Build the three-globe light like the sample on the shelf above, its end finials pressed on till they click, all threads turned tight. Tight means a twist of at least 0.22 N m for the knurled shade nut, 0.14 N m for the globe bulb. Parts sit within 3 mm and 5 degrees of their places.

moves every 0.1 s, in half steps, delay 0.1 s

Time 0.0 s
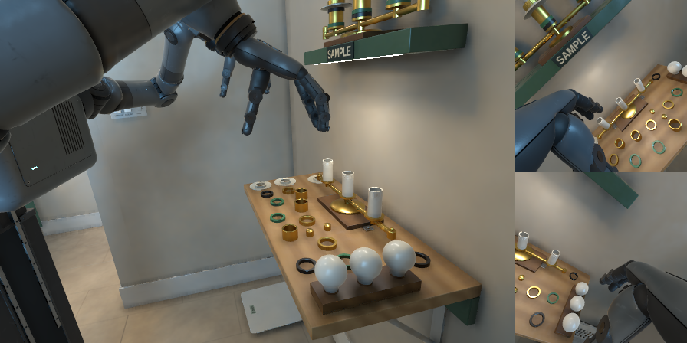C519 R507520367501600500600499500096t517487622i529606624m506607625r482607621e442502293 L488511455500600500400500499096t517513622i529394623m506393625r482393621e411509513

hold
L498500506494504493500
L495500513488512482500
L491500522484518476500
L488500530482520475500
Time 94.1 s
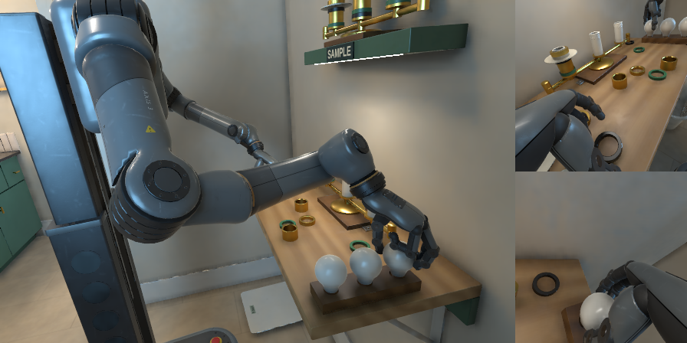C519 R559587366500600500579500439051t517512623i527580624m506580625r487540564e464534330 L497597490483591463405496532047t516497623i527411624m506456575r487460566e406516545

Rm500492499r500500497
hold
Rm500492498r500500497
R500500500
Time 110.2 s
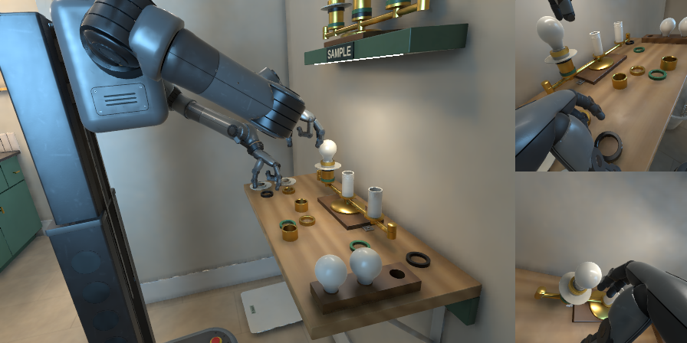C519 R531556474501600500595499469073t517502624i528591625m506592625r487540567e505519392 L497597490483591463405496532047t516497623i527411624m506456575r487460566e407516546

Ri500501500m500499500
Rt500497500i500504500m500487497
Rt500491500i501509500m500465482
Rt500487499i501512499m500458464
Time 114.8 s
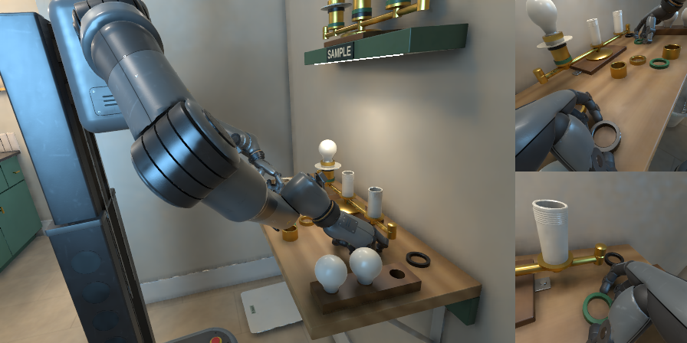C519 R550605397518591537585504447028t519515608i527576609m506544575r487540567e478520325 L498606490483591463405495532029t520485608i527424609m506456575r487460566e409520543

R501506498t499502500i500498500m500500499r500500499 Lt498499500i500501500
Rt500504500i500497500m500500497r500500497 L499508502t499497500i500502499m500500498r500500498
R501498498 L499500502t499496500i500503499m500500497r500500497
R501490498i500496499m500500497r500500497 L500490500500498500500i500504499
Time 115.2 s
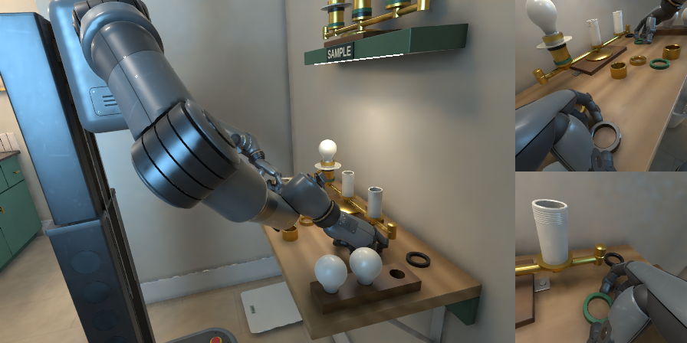C519 R551605397518591537585504447026t518517607i527576609m506544574r487540566e478520325 L498606490483591463405496532027t519484607i527425609m506456575r487460566e409520543

R503484499t500504499i500495499m500500497r500500497 L505476493500486500500t499496500m500500497r500500497
R500480500 L509464484500472500500m500500497r500500497
R498476499m500500497r500500497 L521452470498466499500
R498472499 L536444456499466497500t501496499i499504499m500500497r500500497
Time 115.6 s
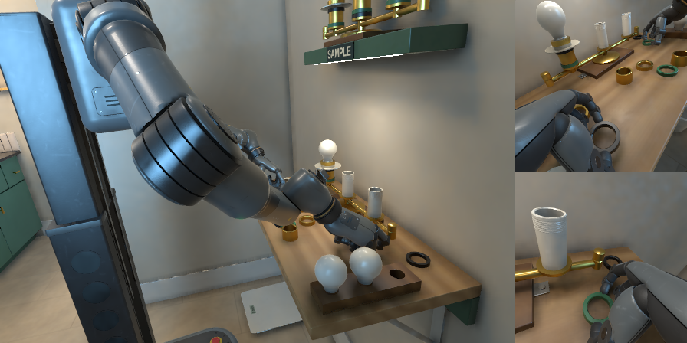C519 R551602396518591536585504447025t518517608i527575609m506544570r487540562e478518324 L499602489487591462402495521026t517483608i526426609m506456571r487460562e405522542

R501470498m500500497r500501497 L550444447501466498500
R502468501 L560444440500464500500m500500497r500499498
R502468501m500500497e506478490 L564446440500464500500
R500466500e508476490 L565448438501466498500
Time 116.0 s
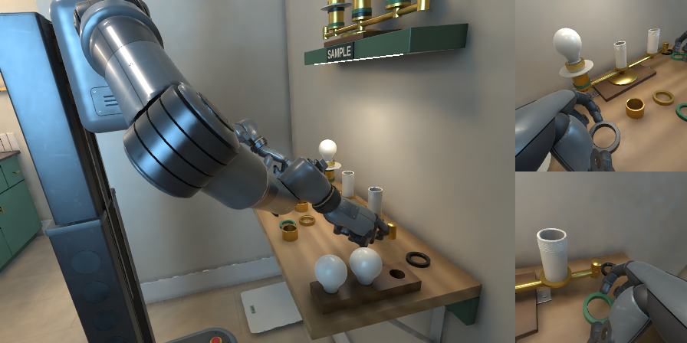C519 R551596396518591536585504447025t518518607i527575609m506544567r487541559e478515322 L509590478498591459400495494026t517483608i526426609m506456567r487460559e403535530

R500464500 L567452437501466498500t502496499m500500498r500499499
R500464500 L567454437501464498500e568538424
R501466498 L570460440500464500500
R500466500 L574462442500466500500
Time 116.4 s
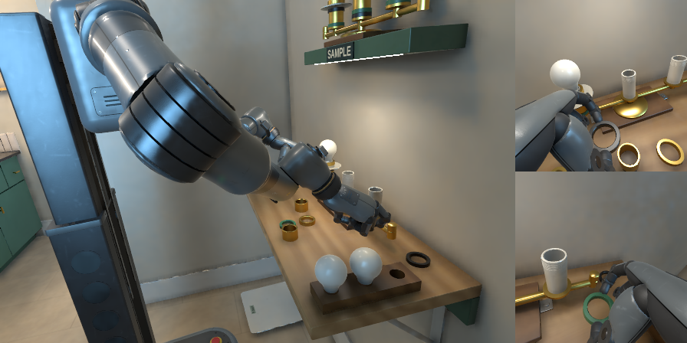C519 R551588396518591536585504447025t518518607i527575609m506544565r487541558e479510320 L524579464509591461406496467026t518483608i527426609m506456565r487458558e415546513

R502466501500494500500 L578466444501466498500e586506428
R504466502500486500500 L580470449501466498500e600484453
R505468504500476500500 L575480460500466500500e601468475
R510468508500468500500 L572488472500464500500e593462480
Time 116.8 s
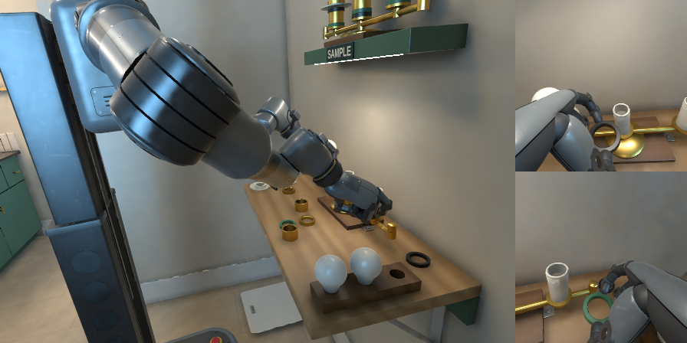C519 R551579397515591537589504454025t518518607i527575609m506544565r487541558e479502316 L544571451520591465420495441026t519483608i527426609m506456565r487458558e441545497

R514470512500462500500 L557498487501464498500e573466481
R518472514500462500500 L543502496501468498500e553472481
R517474516502462501500 L522504500500480500500e529484488
R518476518502462501500 Le508494497
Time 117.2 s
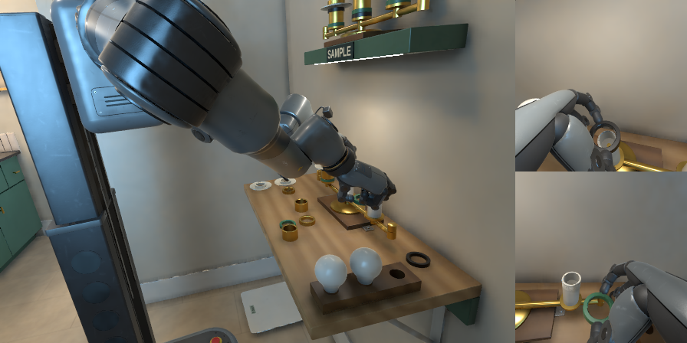C519 R554573399504592540598504480025t518518607i527575609m506544565r487541558e482494315 L556571448528592472437496423026t519483608i527426609m506456565r487458558e453539493

R521480522500462500500 L499500502
R523482523501462498500
R523486523500464500500
R525490523500464500500
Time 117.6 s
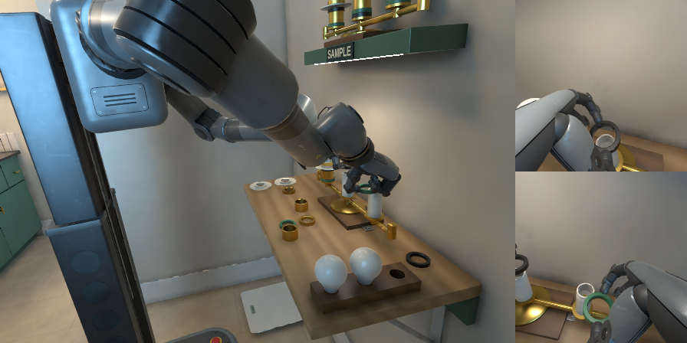C519 R558569404494591540600504506025t518518607i527575609m506544565r487541558e485490317 L556571448529592472438496422026t519483608i527426609m506456565r487458558e453538493

R526492526500462500500
R524494525500462500500
R520500524500462500500
R518506518498462499500
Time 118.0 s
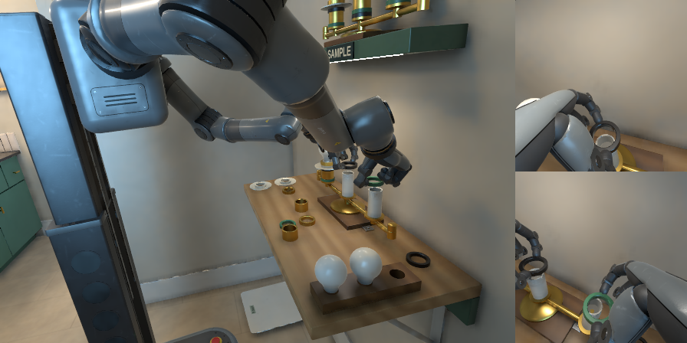C519 R563568409481591536593504537025t518518607i527575609m506544565r487541558e496483324 L556571448529592472438496422026t519483608i527426609m506456565r487458558e453538493

R514510512498462499500t502504500r500501500
R506510507500464500500
R498506504500478500500
hold
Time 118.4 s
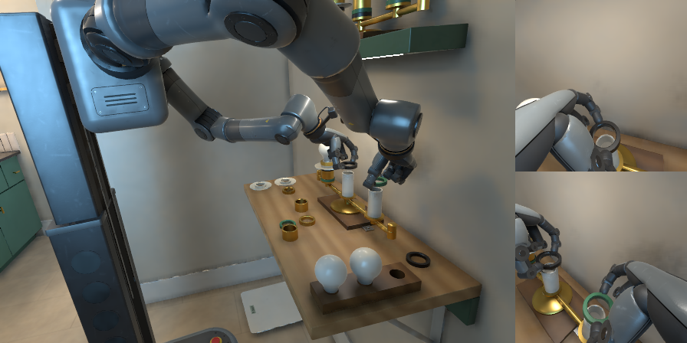C519 R566570412473591530580504560026t519517608i527575609m506544565r487542558e502482330 L556571448529592472438496422026t519483608i527426609m506456565r487458558e453538493

R498498499
hold
hold
hold
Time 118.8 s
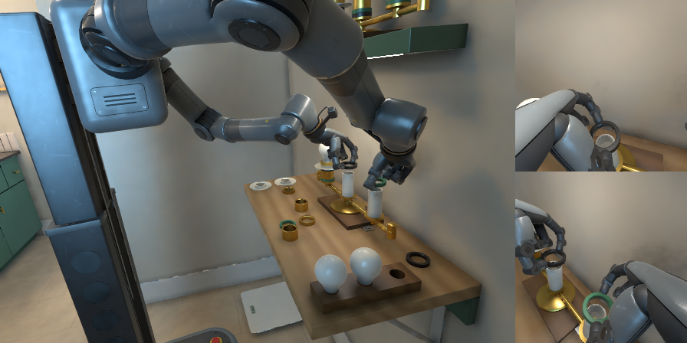C519 R566570412473592529579504561026t519517608i527575609m506544565r487542558e502482330 L556571448529592472438496422026t519483608i527426609m506456565r487458558e453538493

R500508500 L497514501e501496513
R500518500 L494526504e502494522
R497522501 L496526505e500496515
R499522502 L499522502
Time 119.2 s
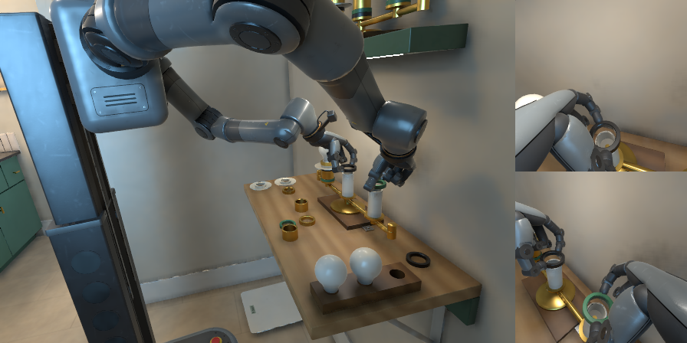C519 R566572412473592529579504561026t519517608i527575609m506544565r487542558e502484331 L555575448529592472438496422026t519483608i527426609m506456565r487458558e453538496

R500526500 L500526500
R500532500 L500532500
R500540500e509520515 L500540500
R498548499e510524517 L500548500
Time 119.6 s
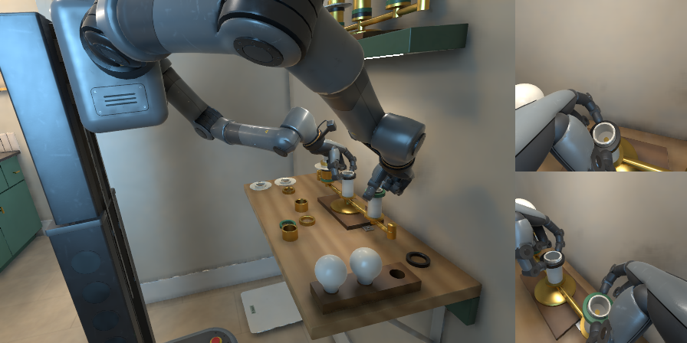C519 R566578412473592529579504561026t519517608i527575609m506544565r487542558e503487332 L555580448529592472438496422026t519483608i527426609m506456565r487458558e453538495

R500550500 L499550502
R498550499 L499548502
R500534500 L500534500
R500518500 L500518500
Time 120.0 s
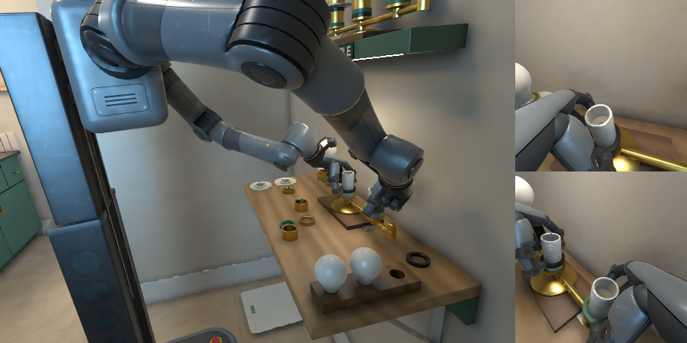C519 R566590412472592529579504561025t519517608i527575609m506544565r487542558e505494336 L555592449528592472438496422026t519483608i527426609m506456565r487458558e451539493

hold
L497502501
R500500500
hold
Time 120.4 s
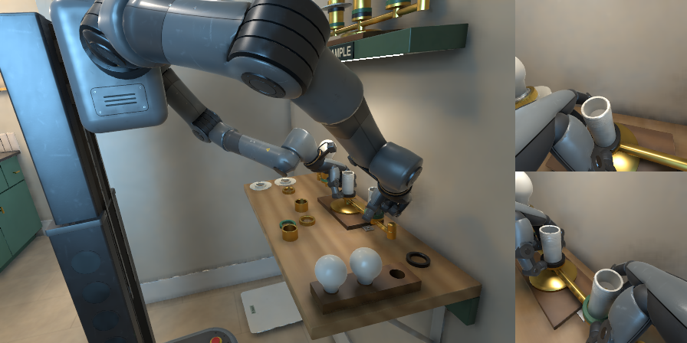C519 R566591412473592529579504561025t519517608i527575609m506544565r487542558e505495336 L555594448529592472438496422026t519482608i527425609m506456565r487458558e451540493

Lt500497499i499504499
L500496500t500499500i500501500
L500488500t500501500i500499500
L500470500t500502500i500499500
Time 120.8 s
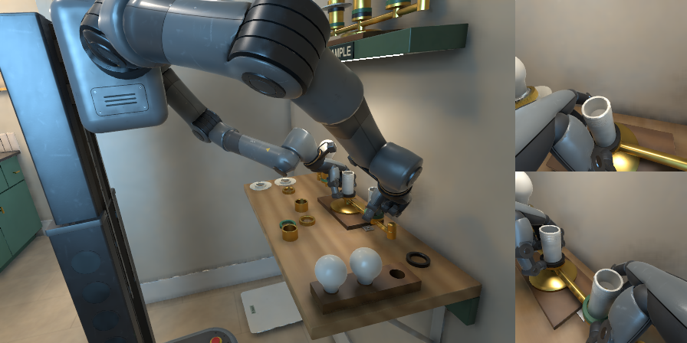C519 R566591412473592529579504561025t519517608i527575609m506544565r487542558e505495336 L555593449529592472438496422026t519483608i527425609m506456565r487458558e451540493

L500450500t500502500i500498500e505494515
L500428500t499505504i500495504m500500503r500501503e508490518
L496414500500502500500t499510511i501490511m500500506r500501505e509488519
L473422497502506501500t499512515i501491514m500501507r500501506e500490530
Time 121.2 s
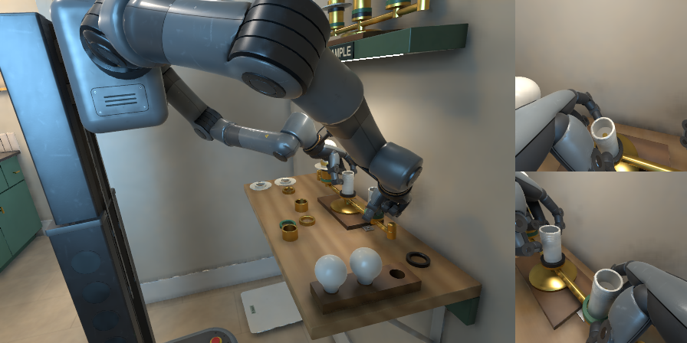C519 R566591412473592529579504561025t519517608i527575609m506544565r487542558e505494336 L555578449529592472437496422034t518488612i527419614m506456567r487459561e453538496

L445442497506512502500t499509511m500500506r500501505e484500539
L422468506509520504500i500496505m500500504r500500504e462510549
L407488520511524505500m500500503e443512559
L405502536511526505500m500500502r500500501e432506569
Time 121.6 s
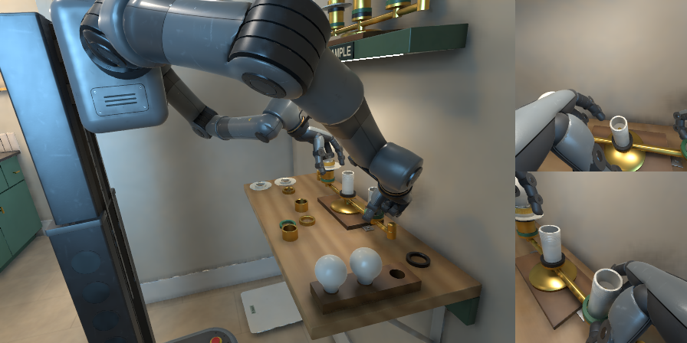C519 R566591412473592529579504561025t519517608i527575609m506544565r487542558e504495336 L542569450525593474429499430047t517497623i527411624m506456573r487460566e449538504

L408512548511526505500e425498575
L415520558510526506500e423488576
L423524565510526506500e420478577
L431528573511526505500e421466575
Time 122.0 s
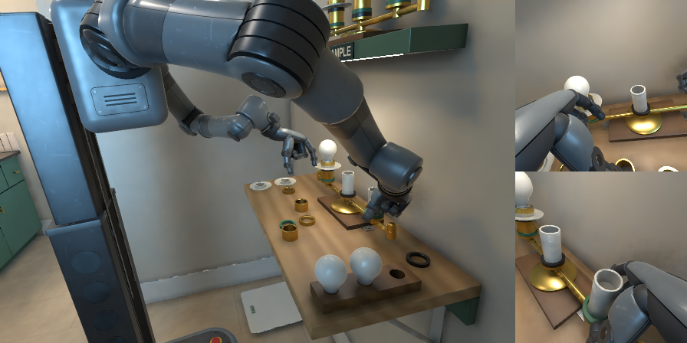C519 R566591412473592529579504561026t519517608i527575609m506544565r487542558e505495336 L523571461517596478417502445047t517497623i527410625m506456575r487460566e433538520

L436532575511524505500e422456572
L440534577511524505500e425446566
L443534580511524505500
L446536582511524505500
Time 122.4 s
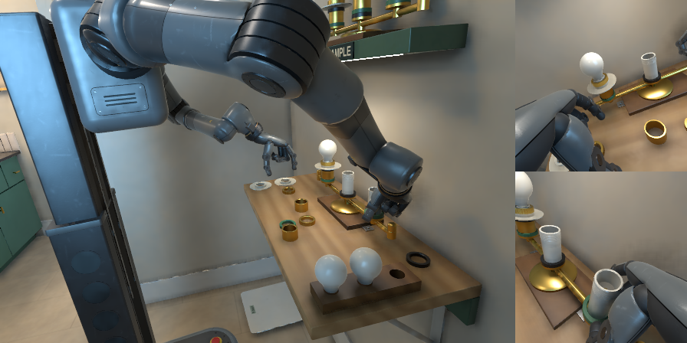C519 R566591412473592529579504561026t519517608i527575609m506544565r487542558e505494336 L507579481510598485407504465047t517497623i527410625m506456575r487460566e412525539

L451540581509526504500
L453542582509526504500
L457542582511524505500
L462544575511524505500e477444523
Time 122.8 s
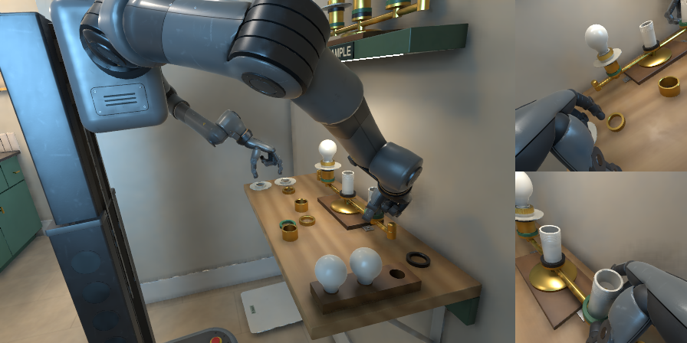C519 R566591412473592529579504561026t519517608i527575609m506544565r487542558e505495336 L498587497505599490402503482047t517497623i527410625m506456575r487460566e402514546

L468542567511524505500
L476538553511524505500
L484532532509522504500
L493516517506514502500
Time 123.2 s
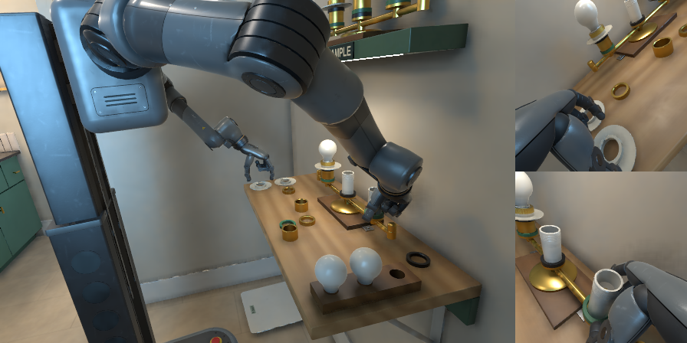C519 R566591412473592529579504561025t519517608i527575609m506544565r487542558e505495336 L492596510501600498400501501047t517497623i527410625m506456575r487460566e398504550

L498504506
hold
hold
R500496500t500502499i500498499
R500488500t500499500i500499500
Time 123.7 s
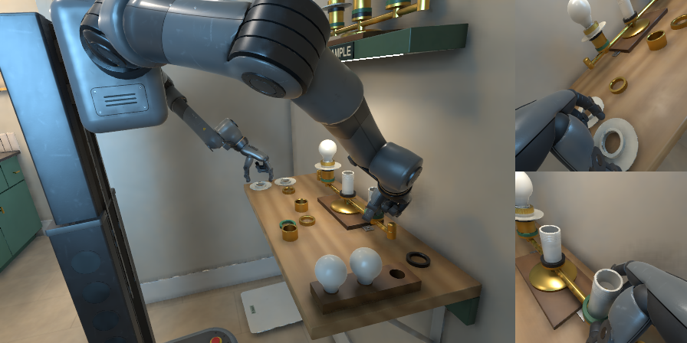C519 R566591412473592529579504561026t519517608i527575609m506544565r487542558e505494336 L491597512500600500400500505047t517497623i527410625m506456575r487460566e399503550

R500472500i500501500
R498454499t500498500i500502500
R500432500t500498500i500502500
R494418498t500495503i500504503m500500502r500499502e490446476
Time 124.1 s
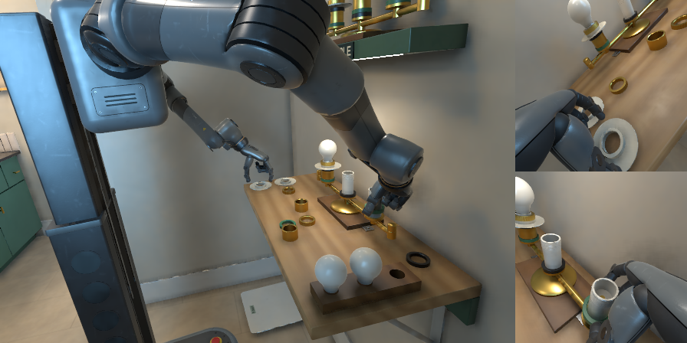C519 R566585412473592529579504561027t519516608i527576609m506544565r487542558e504491334 L491597512500600500400500505047t517497623i527410625m506456575r487460566e399503550

R468424493t499493507i500507508m500500506r500499505e481440468
R439440485t499494507m500500506r500499505
R427450483m500500506r500499505
R431458484m500500504r500499504
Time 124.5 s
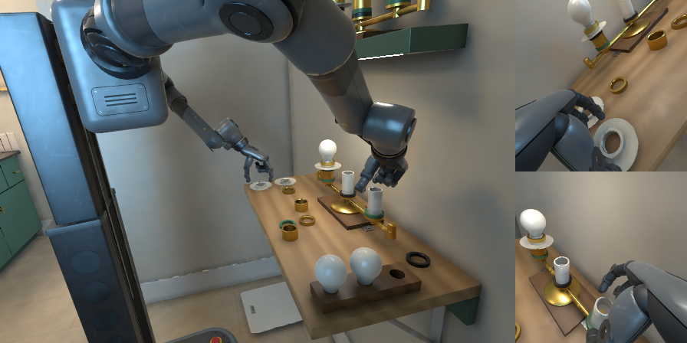C519 R557568410473592529579504561038t518509615i527584617m506544571r487541563e496475324 L491597512500600500400500505047t517497623i527410625m506456575r487460566e399503550

R444468490m500500503
R459478494m500500502
R479490498
R494498500
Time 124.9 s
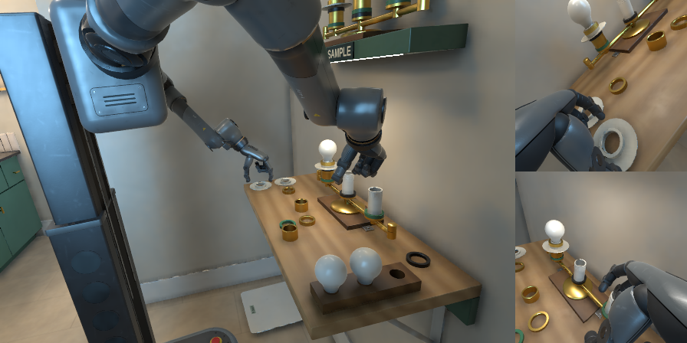C519 R546561408473592529579504561039t518508616i527584617m506544574r487540566e490471320 L491597512500600500400500505047t517497623i527410625m506456575r487460566e399503550

hold
hold
Rt500499501i500501501m500500501
Rt499496504i500506505m500501512
